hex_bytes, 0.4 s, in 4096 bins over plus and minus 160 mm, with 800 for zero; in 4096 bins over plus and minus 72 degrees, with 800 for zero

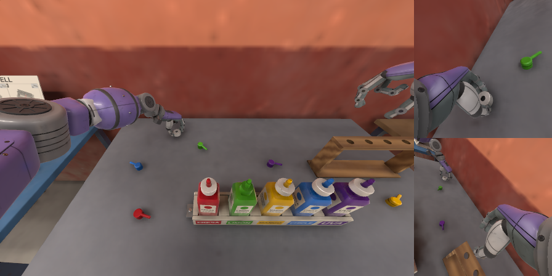R 442 200 312, 0 100 0, -49 1 87, 46, tips 15 16 124, 24 77 125, 6 77 125, -10 40 66. L -150 462 505, 0 100 0, -70 0 -71, 31, tips 15 -24 124, 24 -69 125, 6 -70 125, -10 -40 63. Base. Head 0 45. Camera 487, 0 71 71, 100 0 0

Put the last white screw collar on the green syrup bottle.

80080080080080080085A800800800800800800800800800800800800A5188F5AD8007FD703D717F87F27FB8068217FA80181F7FA8007FF7CB800800800800800
